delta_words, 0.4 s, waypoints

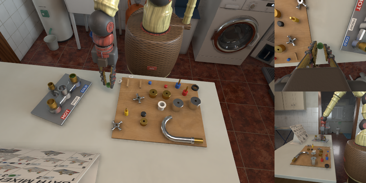R -100 591 495, 1 100 -6, -99 2 14, 23. Camera 686, 4 80 60, 100 -5 0

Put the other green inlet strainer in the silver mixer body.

R left 129 up 27 near 61 tipnear 4 cw 3 tipleft 1 close 7
